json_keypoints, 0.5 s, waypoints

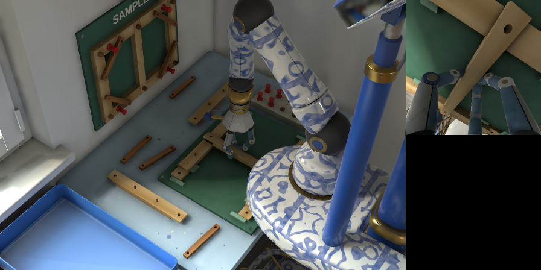R 358 -60 22, -10 20 -98, -1 -98 -20, 18, tips 0 -26 146, 5 11 142, -5 11 141. Base. Camera -272 965 1352, 41 -55 -72, -81 -59 0
{"arm": {"points": [370.3, -83.8, 139.3, 358.2, -41.8, 26.0, 357.7, -78.8, 18.6], "thumb": [0.0, -26.4, 145.7], "index": [5.2, 11.0, 141.5], "middle": [-4.7, 11.2, 140.6]}, "base": [0.0, 0.0, 0.000]}

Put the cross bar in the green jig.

{"arm": {"points": [371.8, -75.6, 134.7, 358.8, -50.9, 17.4, 358.5, -74.0, 14.9], "thumb": [0.0, 5.5, 128.5], "index": [-16.5, -9.6, 120.6], "middle": [15.5, -8.6, 121.5]}, "base": [-0.1, 0.1, 0.000]}
